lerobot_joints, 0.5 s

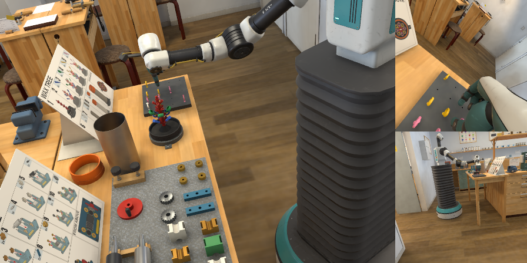R joints 29 37 64 -5 -101 92, 408 -625 938, -1 1 -100, -39 -92 0, 14, tips 15 27 125, 15 67 125, 6 44 75, -10 40 66, -21 39 59. Torso joints 413. Base. Camera 870 633 1657, -34 -72 -60, -83 53 -16
{"j1.pos": 28.8, "j2.pos": 36.7, "j3.pos": 64.3, "j4.pos": -5.4, "j5.pos": -101.0, "j6.pos": 91.6, "grip.pos": 14, "thumb_x.pos": 14.8, "thumb_y.pos": 26.6, "thumb_z.pos": 124.6, "index_x.pos": 15.2, "index_y.pos": 66.8, "index_z.pos": 125.4, "middle_x.pos": 6.3, "middle_y.pos": 43.8, "middle_z.pos": 74.5, "ring_x.pos": -9.9, "ring_y.pos": 40.0, "ring_z.pos": 65.9, "little_x.pos": -21.1, "little_y.pos": 39.1, "little_z.pos": 59.4, "t1.pos": 413.4, "forward.pos": 0.0, "left.pos": 0.0, "turn_left.pos": 0.0}

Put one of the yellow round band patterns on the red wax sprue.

{"j1.pos": 29.6, "j2.pos": 35.8, "j3.pos": 59.6, "j4.pos": -6.4, "j5.pos": -97.0, "j6.pos": 93.5, "grip.pos": 14, "thumb_x.pos": 14.8, "thumb_y.pos": 26.7, "thumb_z.pos": 124.6, "index_x.pos": 15.3, "index_y.pos": 67.2, "index_z.pos": 125.9, "middle_x.pos": 6.2, "middle_y.pos": 43.8, "middle_z.pos": 74.2, "ring_x.pos": -9.9, "ring_y.pos": 39.9, "ring_z.pos": 65.8, "little_x.pos": -20.8, "little_y.pos": 39.0, "little_z.pos": 59.4, "t1.pos": 413.4, "forward.pos": 0.0, "left.pos": 0.0, "turn_left.pos": 0.0}
